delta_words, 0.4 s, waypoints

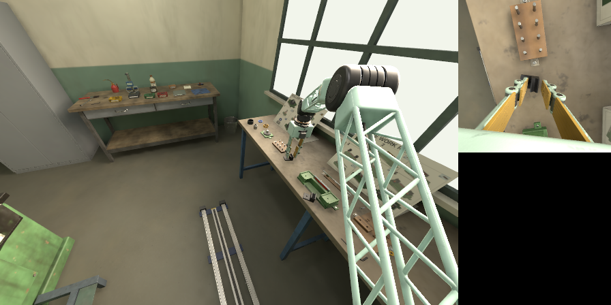R 440 685 829, 0 100 -1, 100 0 2, 40. Base. Camera 728, 0 63 78, 100 0 0

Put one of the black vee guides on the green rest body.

R right 0 tipaway 0 close 40 B500500500
